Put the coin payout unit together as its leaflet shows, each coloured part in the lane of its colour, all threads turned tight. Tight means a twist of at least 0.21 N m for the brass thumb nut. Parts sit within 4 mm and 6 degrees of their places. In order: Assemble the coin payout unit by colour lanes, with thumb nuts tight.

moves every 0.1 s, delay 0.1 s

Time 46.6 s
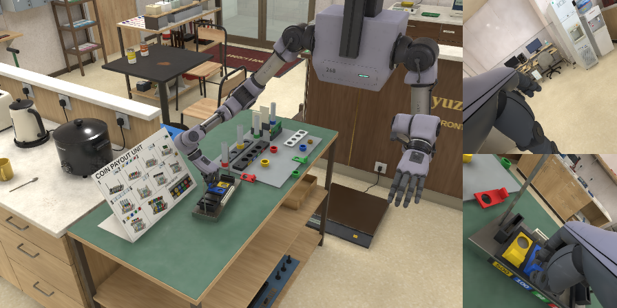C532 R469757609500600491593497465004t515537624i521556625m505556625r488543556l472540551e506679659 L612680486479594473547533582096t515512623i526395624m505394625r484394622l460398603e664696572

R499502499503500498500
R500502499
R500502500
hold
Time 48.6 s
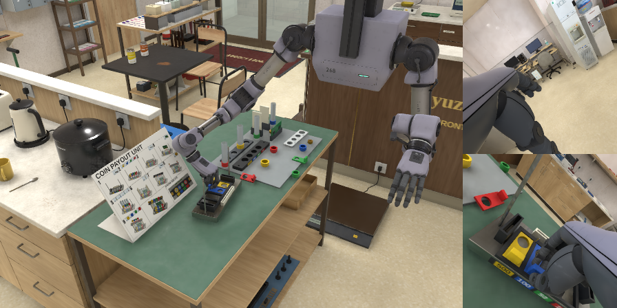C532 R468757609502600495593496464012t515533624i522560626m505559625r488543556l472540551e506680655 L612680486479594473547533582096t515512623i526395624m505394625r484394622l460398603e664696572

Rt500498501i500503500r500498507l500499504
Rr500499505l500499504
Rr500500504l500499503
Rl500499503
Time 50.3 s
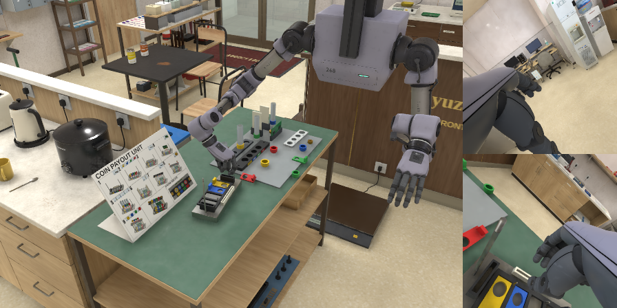C532 R488738607501600498592499460023t515528625i522566625m505566625r489540566l473538560e508674678 L612680486479594473547533582096t515512623i526395624m505394625r484394622l460398603e664696572

R523492498
R510497500500501499500
hold
R499500499
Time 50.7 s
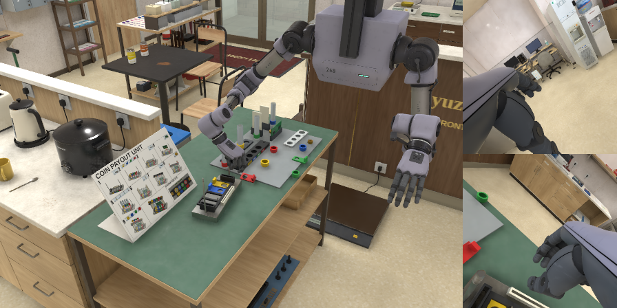C532 R496735606501600499591499458023t515528625i522566625m505566625r489540566l473538560e511673683 L612680486479594473547533582096t515512623i526395624m505394625r484394622l460398603e664696572

hold
B497501499
B490504497
B480509495
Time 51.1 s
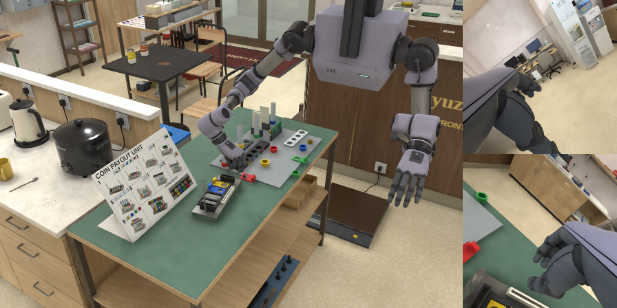C532 R496735607501600498591498458023t515528625i522566625m505566625r489540566l473538560e511673683 L612680487479594473547534582096t515512623i526395624m505394625r484394622l460398603e664696572

B469514492
B460518489
B452522487
B445525486
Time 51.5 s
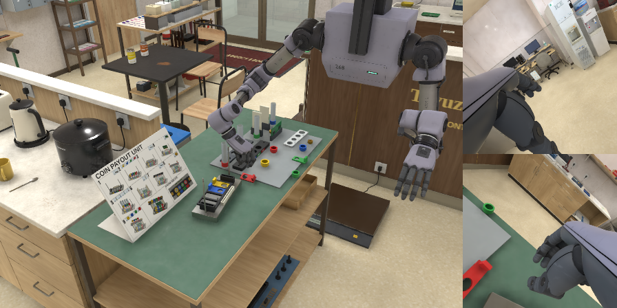C532 R508735618501600498590498456023t515528625i522566625m505566625r489540566l473538560e522673692 L620680495479594474549533580096t515512623i526395624m505394625r484394622l460398603e673696578

B440527484
B437528483
B435529482
B435530483
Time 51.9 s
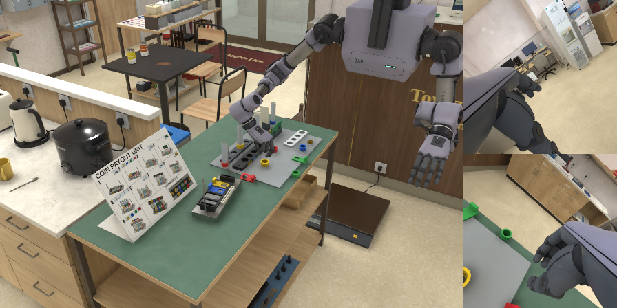C532 R530735638501600498588498452023t515528625i522566625m505566625r489540566l473538560e547673710 L637680510478594475553533578096t515512623i526395624m505394625r484394622l460398603e693696589

B436529483
B441527484
B446525485
B454521487
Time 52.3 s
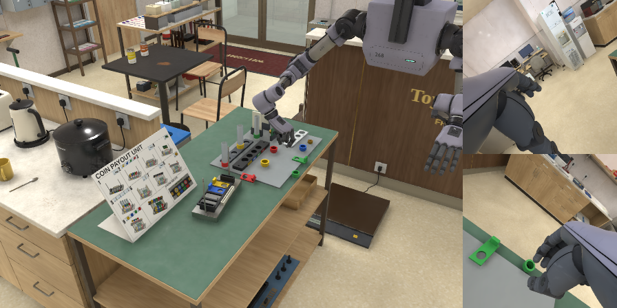C532 R552735655501600498586498448023t515528625i522566625m505566625r489540566l473538560e575673729 L653680523477594476556533576096t515512623i526395624m505394625r484394622l460398603e715696601

B461517490
B470513492
B480509495
B491505497
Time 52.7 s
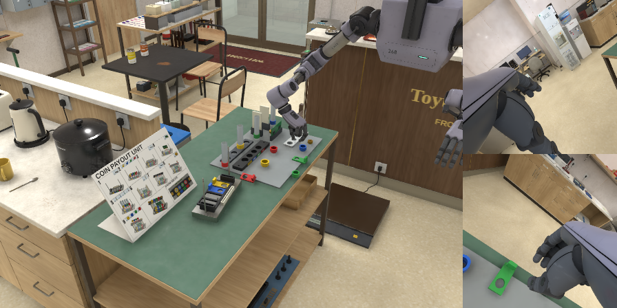C532 R569735668501600498584498446023t515528625i522566625m505566625r489540566l473538560e593673740 L666680532476594477559533574096t515512623i526395624m505394625r484394622l460398603e729696608

hold
hold
hold
R501500500
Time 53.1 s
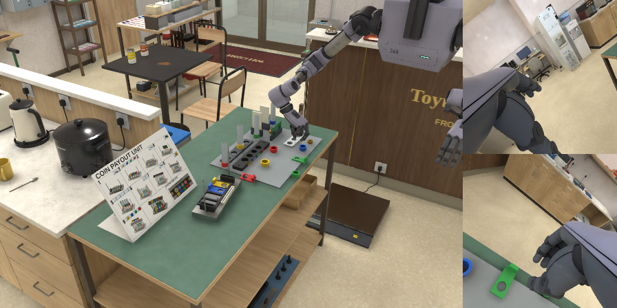C532 R570735668501600498584498445023t515528625i522566625m505566625r489540566l473538560e596673742 L667680532475594477559534574096t515512623i526395624m505394625r484394622l460398603e731696609

hold
hold
hold
R512507498501500500500
R523514496501501501500
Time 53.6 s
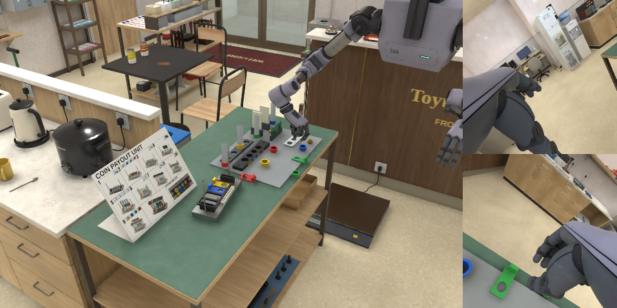C532 R570735668501600498584498445023t515528625i522566625m505566625r489540566l473538560e596673742 L667680532476594477559533574096t515512623i526395624m505394625r484394622l460398603e731696609

R527523495501501501500
R520527497
R510524498501500500500
R504516499
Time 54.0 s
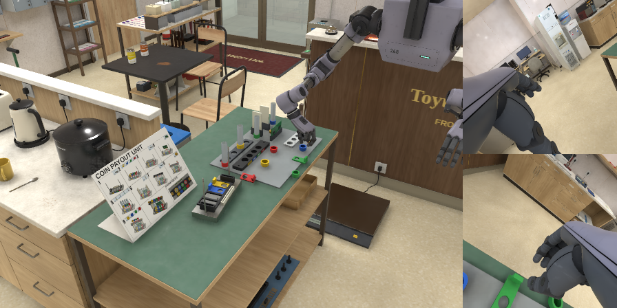C532 R578742667500600499583500444023t515528625i522566625m505566625r489540566l473538560e607681739 L667680533476594477559533574096t515512623i526395624m505394625r484394622l460398603e731696609

R500508500
hold
hold
hold
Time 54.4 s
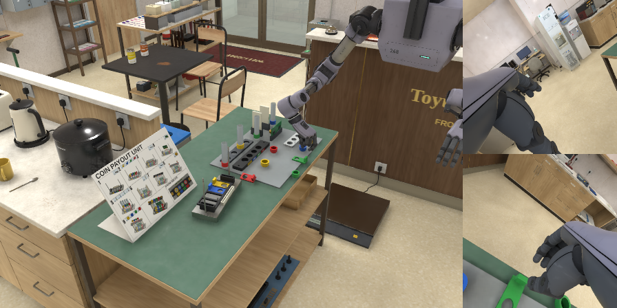C532 R580748667500600500583500445023t515528625i522566625m505566625r489540566l473538560e610684736 L667680532476594477559533574096t515512623i526395624m505394625r484394622l460398603e731696609

hold
hold
R499500499
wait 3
R500508501
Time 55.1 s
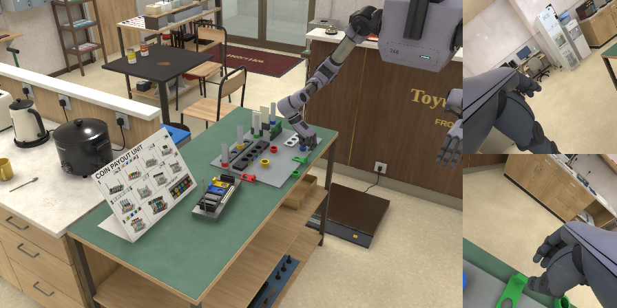C532 R580748666500600500583500445023t515528625i522566625m505566625r489540566l473538560e610684736 L667680532476594477559533574096t515512623i526395624m505394625r484394622l460398603e731696609

R500517500
R501524500
R501525500
R500524500
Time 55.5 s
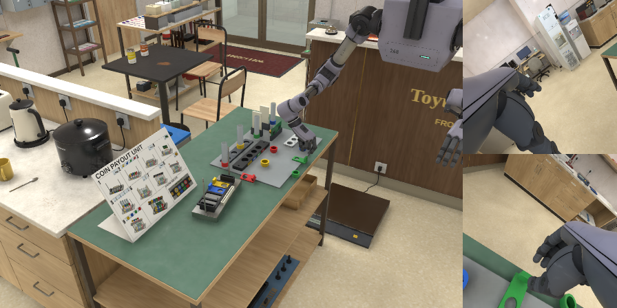C532 R580753666501600500583500445023t515528625i522566625m505566625r489540566l473538560e612686732 L667680532476594477559533574096t515512623i526395624m505394625r484394622l460398603e731696609

R500519500
R499513500
R499508500
hold
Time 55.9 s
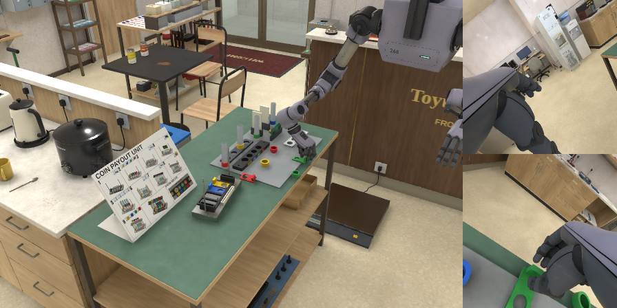C532 R580762667501600500583500444023t515528625i522566625m505566625r489540566l473538560e614689728 L667680532476594477559533574096t515512623i526395624m505394625r484394622l460398603e731696609

hold
hold
Rt500504500i500497500m500497501
Rt500506500i500495500m500496501
Rt500506500i500495500m500495500
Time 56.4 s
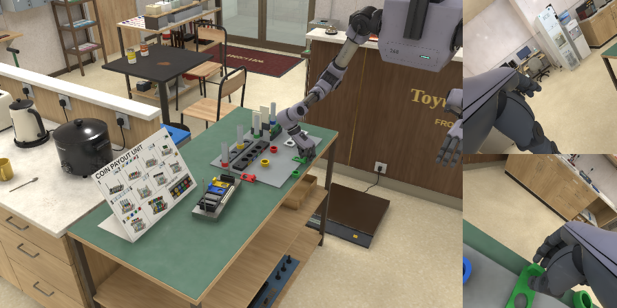C532 R580762667500600500583500445020t515530625i522564625m505564626r489540566l473538560e614689727 L667680532476594477559533574096t515512623i526395624m505394625r484394622l460398603e731696609

Rt500506500i500495500m500494500
Rt500505500i500495500m500494500
Rt500505500i499495500m500494500
Rt500502499i500499499m500498499
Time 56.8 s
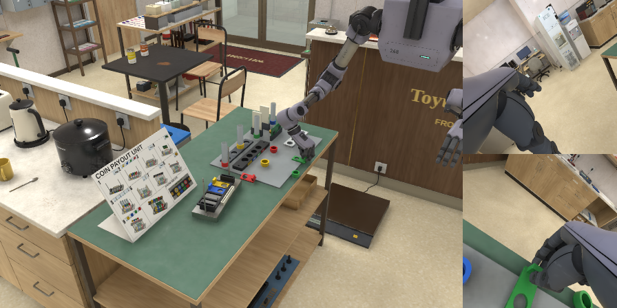C532 R580762667500600500583500445008t515536625i521559626m505558626r489540566l473538560e614689727 L667680532476594477559533574096t515512623i526395624m505394625r484394622l460398603e731696609

Rt501513496i500494498m500495497r500500499l500500499
Rt503524490i499489496m500490494r500500497l500500497
Rt504530486i499485494m500486493
R500493500500501500500r500500497l500500498
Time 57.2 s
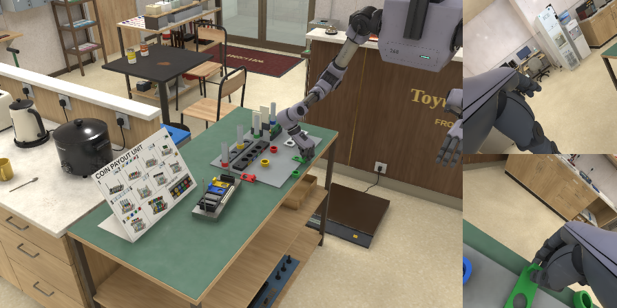C532 R580763667500600500583500445005t515538624i521558626m505557625r489540564l473538558e614689727 L667680532476594477559533574096t515512623i526395624m505394625r484394622l460398603e731696609

R500480500i499484494m500485493r500500497l500500498
R496470499500504501500l500500498
R491466497500509501500r500500497l500500498
R487471496499515500500
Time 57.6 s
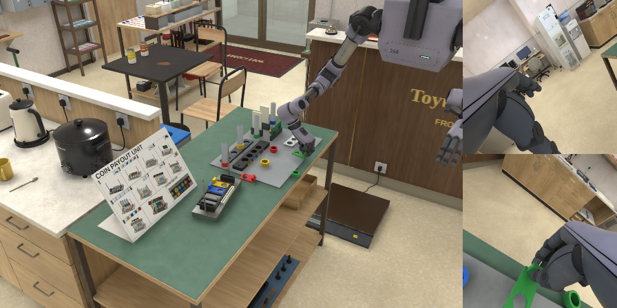C532 R579754666499600500581501441004t515538624i521558626m505557626r489540561l473538555e613687732 L667680532476594477559533574096t515512623i526395624m505394625r484394622l460398603e731696609

R484483495499518500500i499484493r500501497l500501498
R483491495499520500500
R483494494499520501500
R482494495499519501500r500501499l500501498
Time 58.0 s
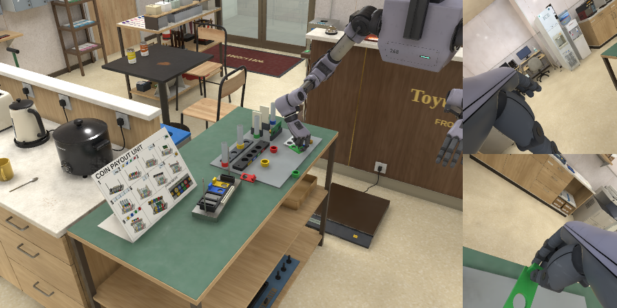C532 R572747664499600500563500423004t515538624i521557625m505557625r488541557l473539553e607681739 L667680532476594477559533574096t515512623i526395624m505394625r484394622l460398603e731696609

R482495494499520501500
R482494494499520501500
R483494494499519501500r500501499l500501499
R483494495499519501500
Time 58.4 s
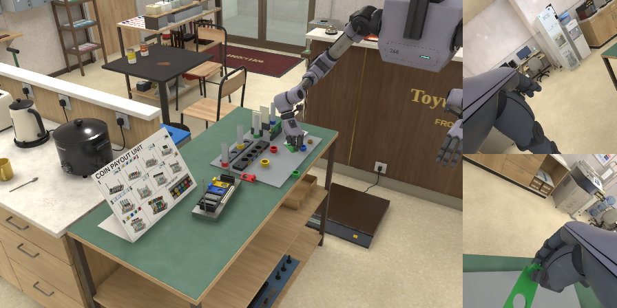C532 R565745662498600499539500408004t515538624i521557625m505557625r488542556l472540551e605678743 L667680532476594477559533574096t515512623i526395624m505394625r484394622l460398603e731696609

R483495494499520502500
R484495494499520502500
R483495494499519501500
R483494495499519501500
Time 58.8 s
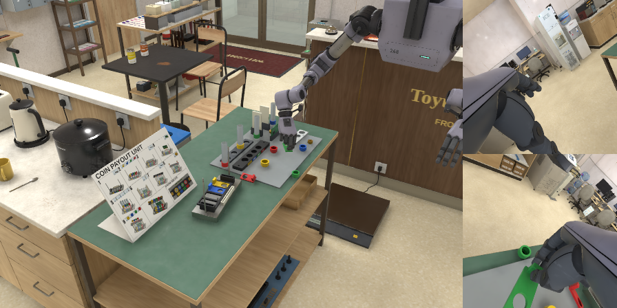C532 R559743660496600499515500401004t515538624i521557625m505557625r488543556l472540551e605677744 L667680532476594477559533574096t515512623i526395624m505394625r484394622l460398603e731696609

R482494494499520501500
R483494494499520502500
R483494494499519502500
R484495494500519501500
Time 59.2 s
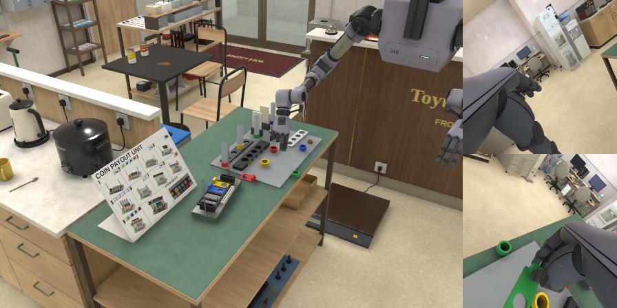C532 R550740657494600499484498401004t515538624i521557625m505557625r488543556l472540551e607679743 L667680532476594477559533574096t515512623i526395624m505394625r484394622l460398603e731696609

R483495494500519501500
R484495495500518501500
R486496496500515501500
R491498497500510501500
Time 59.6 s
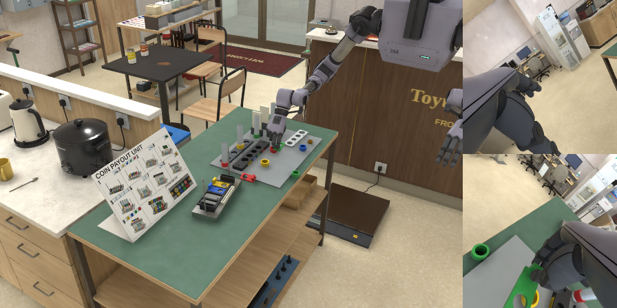C532 R544738655494600500462497408004t515538624i521557625m505557625r488543556l472540551e610683738 L667680532476594477559533574096t515512623i526395624m505394625r484394622l460398603e731696609

R496498498500505501500
hold
hold
hold
B503500500
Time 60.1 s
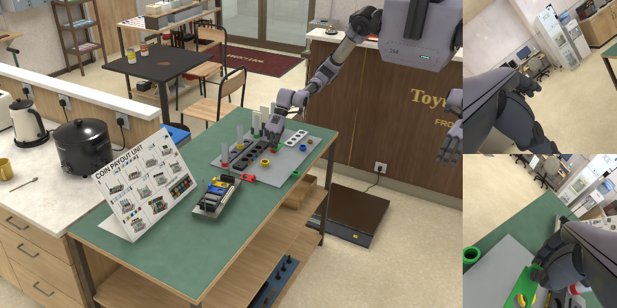C532 R542737655493600500453497412004t515538624i521557625m505557625r488543556l472540551e611684736 L667680532476594477559533574096t515512623i526395624m505394625r484394622l460398603e731696609

B513499500
B526499500
R498499498 B540498500
B550498500
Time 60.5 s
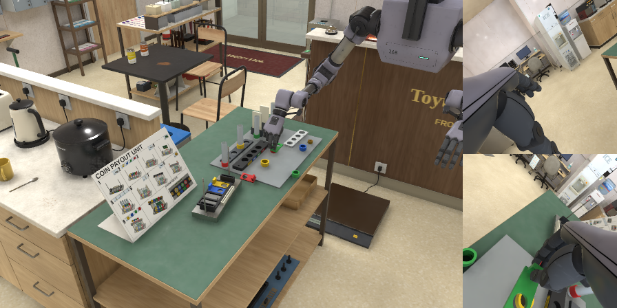C532 R539737651493600500453497412004t515538624i521557625m505557625r488543556l472540551e607684732 L664680529476594477559533574096t515512623i526395624m505394625r484394622l460398603e728696605

B558497500
B564497500
B567496500
B564497501
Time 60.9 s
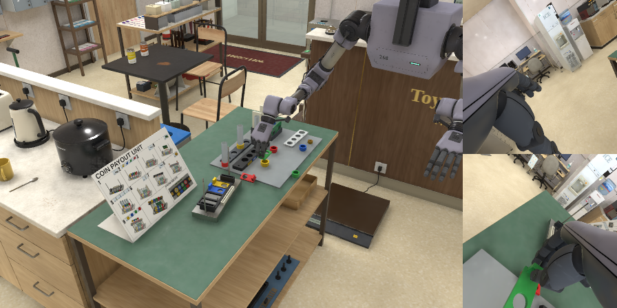C532 R523737635493600500453497412004t515538624i521557625m505557625r488543556l472540551e592684715 L648680512476594477559533574096t515512623i526395624m505394625r484394622l460398603e712696589

B559497501
B550498500
B540498500
B528498500
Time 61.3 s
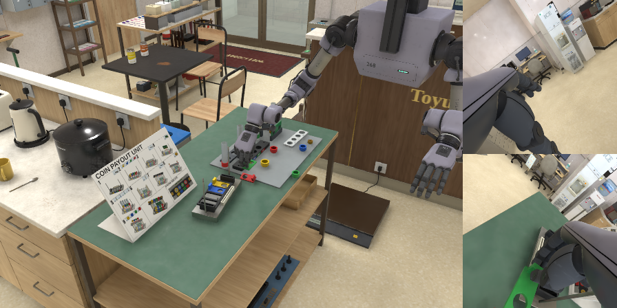C532 R506737616493600500453497412004t515538624i521557625m505557625r488543556l472540551e575684697 L631680494476594477559534574096t515512623i526395624m505394625r484394622l460398603e696696571

B514499500
hold
hold
hold
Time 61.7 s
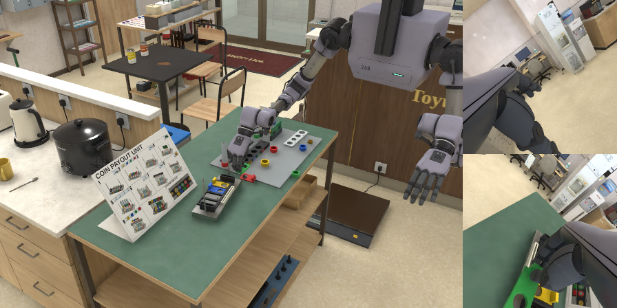C532 R501737610493600500453497412004t515538624i521557625m505557625r488543556l472540551e570684691 L626680488476594477559533574096t515512623i526395624m505394625r484394622l460398603e690696565

hold
hold
hold
R496501498500505500500
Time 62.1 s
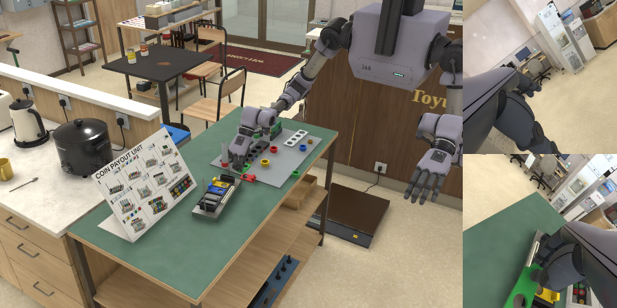C532 R501737611493600500453497412004t515538624i521557625m505557625r488543556l472540551e570684692 L626680489476594477559533574096t515512623i526395624m505394625r484394622l460398603e691696565

R491501497500510501500
R487502495500515501500
R484503494500517501500
R482503493500519501500
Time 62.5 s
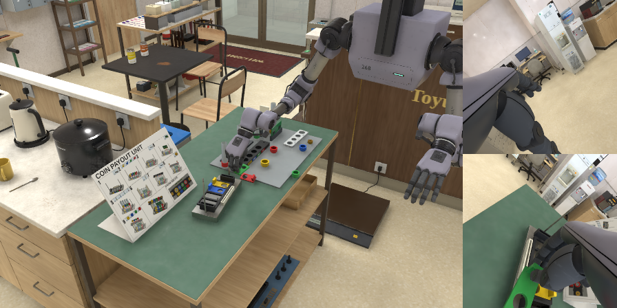C532 R497738609492600501441496420004t515538624i521557625m505557625r488543556l472540551e571687688 L626680489476594477559533574096t515512623i526395624m505394625r484394622l460398603e690696565

R482503493501520502500
R482502494501520502500
R482503493500521502500
R482503493500521502500
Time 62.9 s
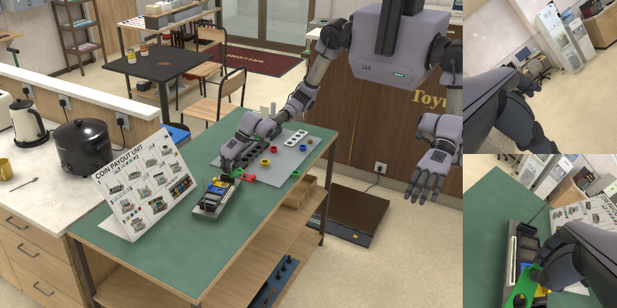C532 R490739607492600504421496439004t515538624i521557625m505557625r488543556l472540551e573691676 L626680489476594477559533574096t515512623i526395624m505394625r484394622l460398603e690696565

R482503493501520502500
R482503493501520502500
R482502493500520502500
R482503493500521502500
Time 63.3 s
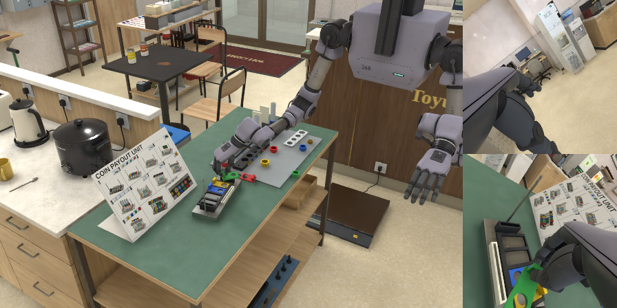C532 R482740604491599506407494464004t515538624i521557625m505557625r488543556l472540551e572694664 L626680489476594477559534574096t515512623i526395624m505394625r484394622l460398603e690696565

R481503493501521501500
R481503493501520501500t503528488i499483493
R482502493500520502500
R482503494500520502500
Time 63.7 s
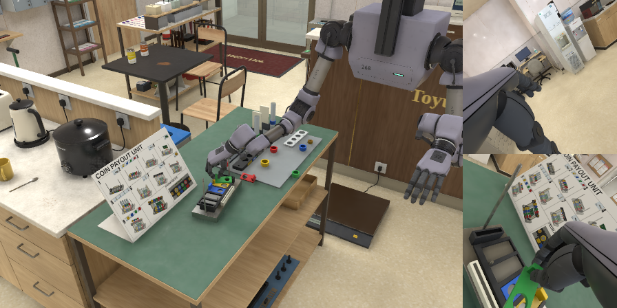C532 R474741601492599509401492492004t515538624i521557625m505557625r488543556l472540551e568693651 L626680489476594477559534574096t515512623i526395624m505394625r484394622l460398603e690696565

R482503494501520502500
R481502493501520501500
R483503493500519501500
R486513495500515501500
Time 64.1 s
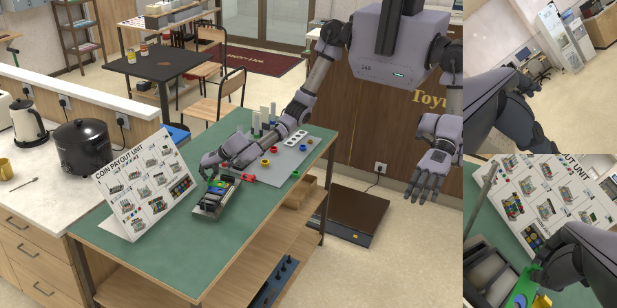C532 R467742599493599511403491521004t514538625i521557625m505557625r488543556l472540551e562689638 L626680489476594477559534574096t515512623i526395624m505394625r484394622l460398603e690696565

R490522497501510501500
R495521499
R499515499
R500508500
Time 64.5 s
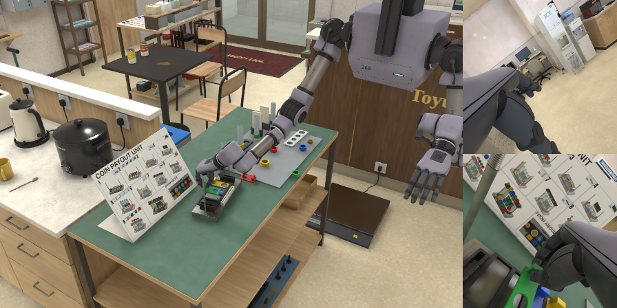C532 R464749598494599513406490532004t514538625i521557625m505557625r488543556l472540551e556683628 L626680489476594477559534574096t515512623i526395624m505394625r484394622l460398603e690696565

hold
hold
hold
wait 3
R501500501
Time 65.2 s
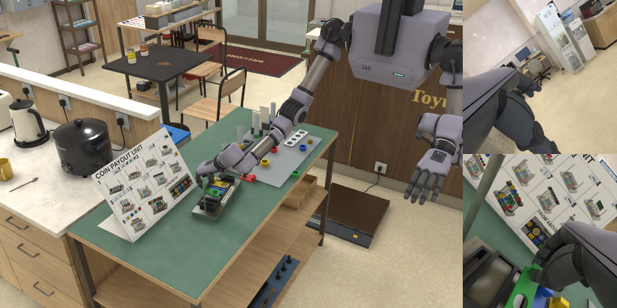C532 R463751598493599513406489532004t514538625i521557625m505557625r488543556l472540551e555682627 L626680489476594477559533574096t515512623i526395624m505394625r484394622l460398603e690696565

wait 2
Rt504528487m500486493
hold
R499501500499501500500
R499502499
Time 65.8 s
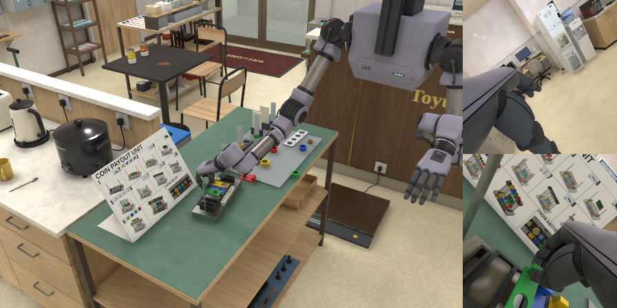C532 R464751598493599513406490532004t515538624i521557625m505557626r488543556l472540551e556683628 L626680489476594477559533574096t515512623i526395624m505394625r484394622l460398603e690696565

R499502499
R500502499500501499500
R500503500499502499500
R500503499
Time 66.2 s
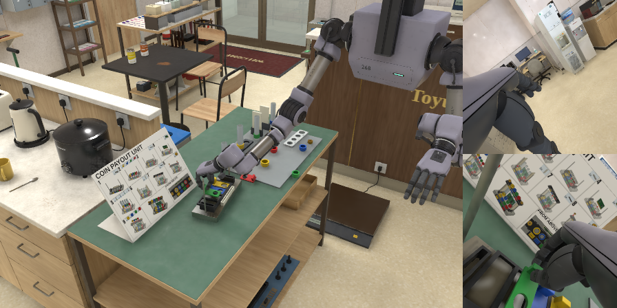C532 R463752598494599512406490533004t515538624i521557625m505557626r488543556l472540551e555682627 L626680489476594477559533574096t515512623i526395624m505394625r484394622l460398603e690696565

R499503500
R499503499
R500503500
R500503500
